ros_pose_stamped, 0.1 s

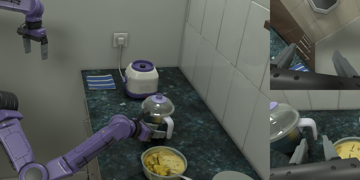R 468 -681 1022, 84 -37 -41, -40 -92 0, 39. L 420 -60 1199, 0 0 -100, 0 100 0, 94. Camera -552 -1147 1837, 75 44 -49, 53 -84 7
right_pose: {position: {x: 0.4678, y: -0.6811, z: 1.0221}, orientation: {x: 0.822, y: -0.173, z: 0.532, w: 0.111}}
right_gripper: {position: 0.0395}
left_pose: {position: {x: 0.4197, y: -0.0601, z: 1.1986}, orientation: {x: 0.000, y: 1.000, z: 0.000, w: 0.000}}
left_gripper: {position: 0.0940}

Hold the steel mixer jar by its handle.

right_pose: {position: {x: 0.4679, y: -0.6810, z: 1.0224}, orientation: {x: 0.822, y: -0.173, z: 0.531, w: 0.112}}
left_pose: {position: {x: 0.4199, y: -0.0600, z: 1.1985}, orientation: {x: 0.000, y: 1.000, z: 0.000, w: 0.000}}
